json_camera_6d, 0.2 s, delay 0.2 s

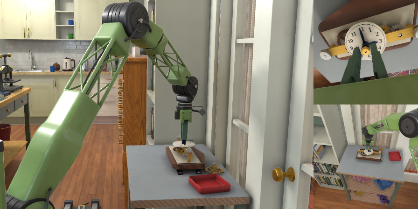R 122 155 1606, -1 99 16, 10 17 -98, 23. Base. Camera 526, 1 -99 -16
{"arm": {"position": [0.122, 0.155, 1.606], "rotation": [0.995, -0.002, 0.097, 0.095, 0.165, -0.982], "gripper": 0.023}, "base": [0.000, 0.000, 0.000]}

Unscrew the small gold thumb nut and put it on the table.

{"arm": {"position": [0.122, 0.155, 1.606], "rotation": [0.851, 0.098, -0.515, -0.524, 0.134, -0.841], "gripper": 0.023}, "base": [0.000, 0.000, 0.000]}
